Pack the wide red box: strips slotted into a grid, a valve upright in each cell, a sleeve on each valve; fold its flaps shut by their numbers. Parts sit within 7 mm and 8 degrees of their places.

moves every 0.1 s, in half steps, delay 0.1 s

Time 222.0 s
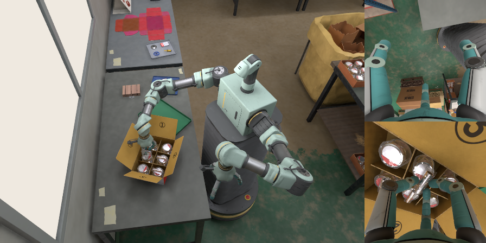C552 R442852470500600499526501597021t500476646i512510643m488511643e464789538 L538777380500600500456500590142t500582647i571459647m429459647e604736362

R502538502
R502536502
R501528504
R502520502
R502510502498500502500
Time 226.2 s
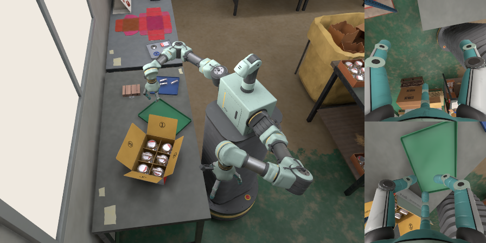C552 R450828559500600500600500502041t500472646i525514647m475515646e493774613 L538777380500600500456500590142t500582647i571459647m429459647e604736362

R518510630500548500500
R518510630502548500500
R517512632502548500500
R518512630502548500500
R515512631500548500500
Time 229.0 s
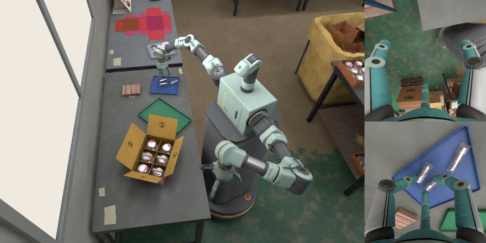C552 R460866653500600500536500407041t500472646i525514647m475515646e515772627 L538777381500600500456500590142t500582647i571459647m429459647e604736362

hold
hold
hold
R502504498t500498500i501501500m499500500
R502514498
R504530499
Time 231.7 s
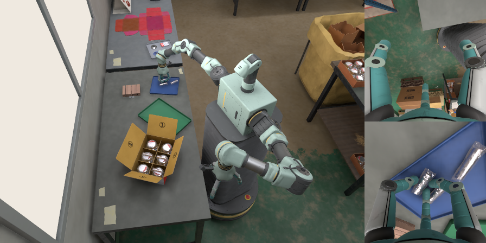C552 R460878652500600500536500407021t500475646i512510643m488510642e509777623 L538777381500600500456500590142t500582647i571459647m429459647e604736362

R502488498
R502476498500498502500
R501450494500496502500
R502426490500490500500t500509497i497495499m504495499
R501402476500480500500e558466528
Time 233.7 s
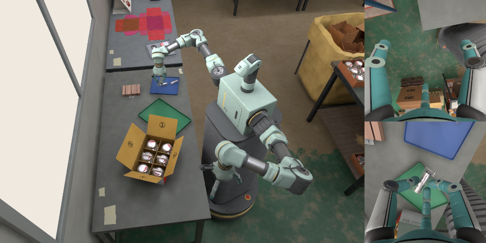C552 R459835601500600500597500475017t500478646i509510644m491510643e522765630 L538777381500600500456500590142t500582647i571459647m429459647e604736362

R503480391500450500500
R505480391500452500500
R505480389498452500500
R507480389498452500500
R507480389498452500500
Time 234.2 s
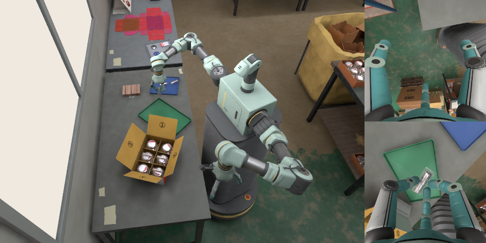C552 R459831578500600500599500511017t500478646i509510644m491510643e511768625 L538777380500600500456500590142t500582647i571459647m429459647e604736362

R509480390500452500500
R509480390500452500500
R509480392500452500500
R511480392498452500500
R511480390498452500500
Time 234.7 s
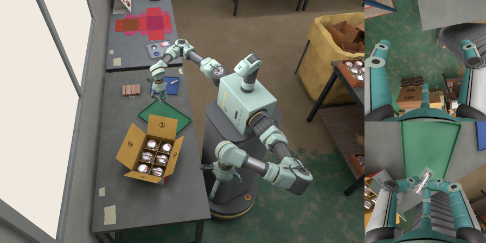C552 R461828555500600500589500545017t500478646i509510644m491510643e496774615 L538777380500600500456500590142t500582647i571459647m429459647e604736362

R513480390500452500500
R513480390500452500500
R513480390500452500500
R513482390500452502500
R515484391500452502500
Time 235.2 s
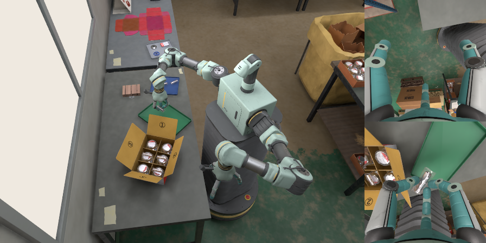C552 R463824531500600500568500573017t500478646i509510644m491510643e480777599 L538777380500600500456500590142t500582647i571459647m429459647e604736362

R515490391498452500500
R518500387498452500500
R519512383498454500500
R521534382500462500500
R518556385500472500500
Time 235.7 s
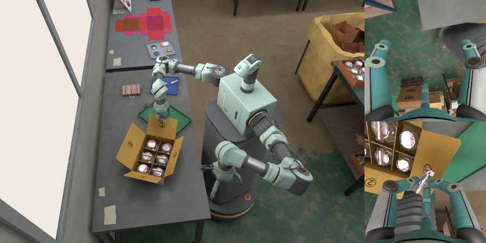C552 R466823507500600500538500592017t500478646i509510644m491510643e468777577 L538777380500600500456500590142t500582647i571459647m429459647e604736362

R517584403500482500500
R514602425
R511606453
R507598475
R504574491
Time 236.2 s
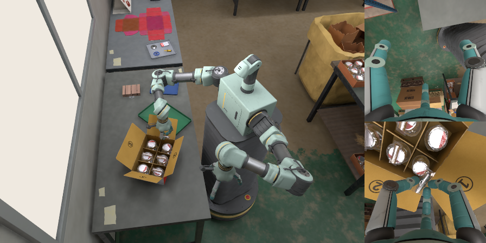C552 R469841488501600501525499597017t500478646i509510644m491510643e464787557 L538777380500600500456500590142t500582647i571459647m429459647e604736362

R502550498
R502524500
hold
hold
hold
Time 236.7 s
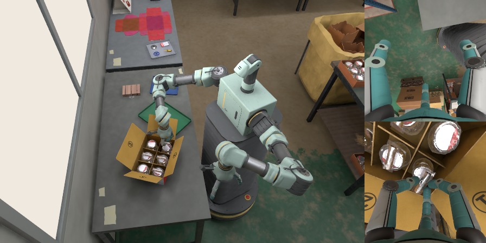C552 R470852486500600500525500597017t500478646i509510644m491510643e466794556 L538777380500600500456500590142t500582647i571459647m429459647e604736362

hold
hold
R501498504
R501498506
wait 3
R502504502
R502512502
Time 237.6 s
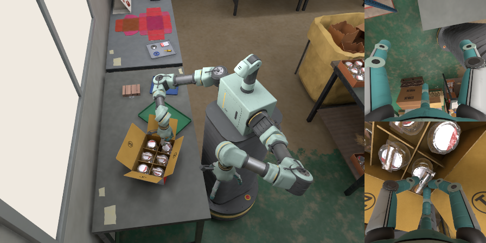C552 R470852486500600500525500597017t500478646i509510644m491510643e466794557 L538777380500600500456500590142t500582647i571459647m429459647e604736362

R501524504
R501534504
R501538504
R500536502
R502528502
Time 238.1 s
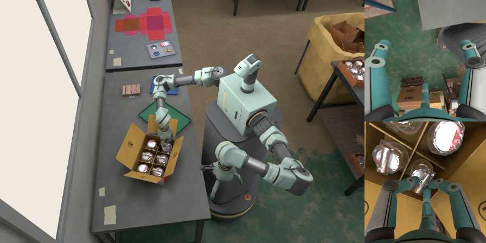C552 R470857487500600500525500597017t500478646i509510644m491510643e467797557 L538777380500600500456500590142t500582647i571459647m429459647e604736362

R502520500
hold
R502504502
hold
hold
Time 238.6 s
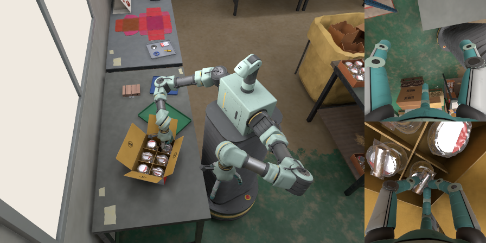C552 R470861487500600500525500597017t500478646i509510644m491510643e468799557 L539777380500600500456500590142t500582647i571459647m429459647e604736362

Ri498495498m502495498
Rt500505498i502497499m499497499
Rt500498500i509502502m491501502
Rt500493501i514504503m486504503
Rt500493501i514504503m486504503
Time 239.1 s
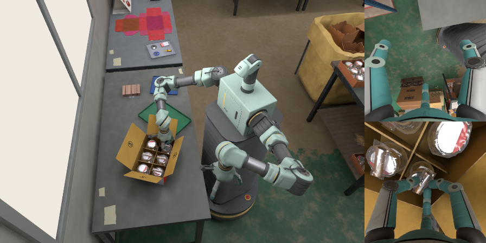C552 R469861487500600500525500597020t500478646i511511644m489511644e468799557 L538777380500600500456500590142t500582647i571459647m429459647e604736362

Rt500494501i512503502m488503502
Rt500498500i505501501m495501501
Ri501500500m499500500
Rt500501500
hold
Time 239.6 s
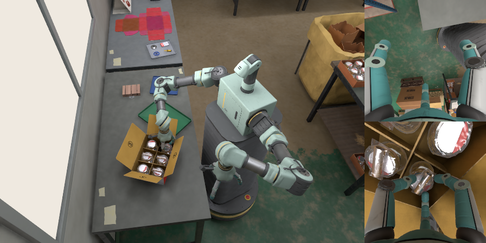C552 R470862487500600500525500597042t500471647i525515647m475515646e468800557 L538777380500600500456500590142t500582647i571459647m429459647e604736362

R502496502
R502488502
R502476502
R500456502
R501436506
R499410514
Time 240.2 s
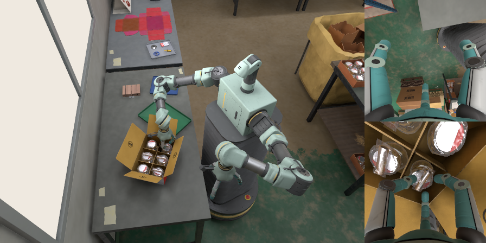C552 R469857487500600500525500597042t500471647i525515647m475515646e467798557 L538777380500600500456500590142t500582647i571459647m429459647e604736362

R499390528500498500500
R495382548500494500500
R493384566500492500500
R489398586500490500500
R488414604500488500500
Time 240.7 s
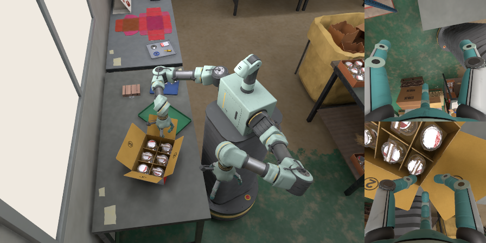C552 R468835495500600500522500597042t500471647i525515647m475515646e465784564 L538777380500600500456500590142t500582647i571459647m429459647e604736362

R487434618502488500500
R488450626502486500500
R487464632500486500500
R488476634500486498500
R488488636500488498500
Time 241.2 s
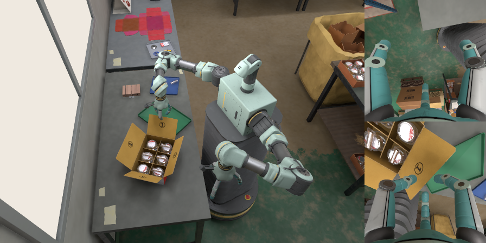C552 R465823520499600500513500599042t500471647i525515647m475515646e472773587 L538777380500600500456500590142t500582647i571459647m429459647e604736362

R490496637502488500500
R490504637502488500500
R492506635500488500500
R492508635500488500500
R494510635500486500500
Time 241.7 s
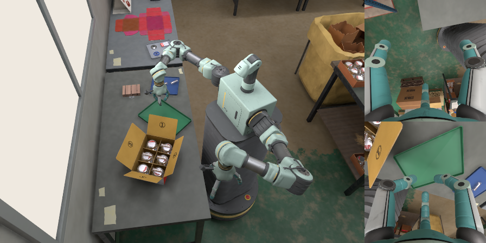C552 R462823548500600500504500600042t500471647i525515647m475515646e490770610 L538777380500600500456500590142t500582647i571459647m429459647e604736362

R494510635502486500500
R496510636502486500500
R496510636502488500500
R496510636500488500500
R498510636500488500500
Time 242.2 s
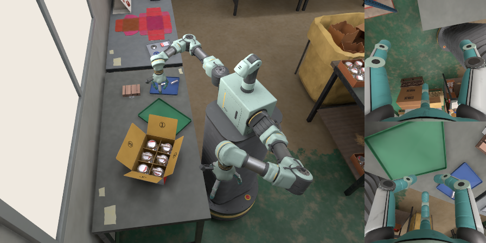C552 R460826577500600500494500600042t500471647i525515647m475515646e510769624 L538777380500600500456500590142t500582647i571459647m429459647e604736362

R498510636502486500500
R500510635502486500500
R502514635502486500500e550496518
R503520633500486502500
R503528631500486502500
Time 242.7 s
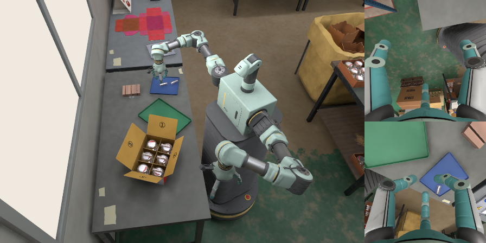C552 R459829606500600500485500599042t500471647i525515647m475515646e524767631 L538777380500600500456500590142t500582647i571459647m429459647e604736362

R504540627502488500500
R505550623502488500500
R506564615502488500500
R506578605502486500500e490516498
R506594587502488500500e478524496
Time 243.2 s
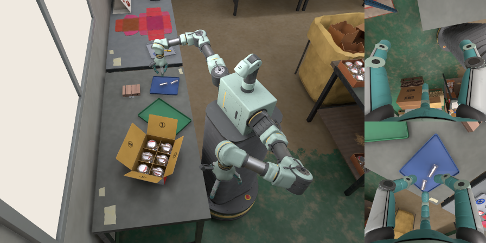C552 R459840632500600499475501597042t500471647i525515647m475515646e529767632 L538777381500600500456500590142t500582647i571459647m429459647e604736362

R505604568502490502500
R503602545
R503590527502496502500
R504566513
R505544505500498500500
